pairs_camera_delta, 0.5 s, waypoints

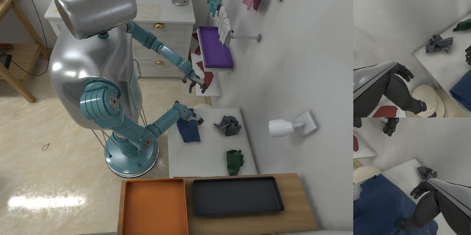R 104 35 1207, -8 50 86, 99 -7 13, 72, tips 15 3 124, 21 90 126, 4 90 125. L 138 -178 1254, -6 64 76, -100 2 -9, 70, tips 15 -4 125, 21 -89 125, 4 -89 125. Base. Camera 1079, 8 -51 -86

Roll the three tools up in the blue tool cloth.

R: position x=-2 y=+7 z=+13 rotation rx=+0.2 ry=+0.0 rz=+0.0 grip=+1 thumb thumb_x=+0 thumb_y=+0 thumb_z=+0 index index_x=+0 index_y=+0 index_z=+0 middle middle_x=+0 middle_y=+0 middle_z=+0 | L: position x=+0 y=+0 z=+0 grip=-1 thumb thumb_x=+0 thumb_y=+0 thumb_z=+0 middle middle_x=+0 middle_y=+0 middle_z=+0 | base forward=+0 left=+0 turn_left=+0.0
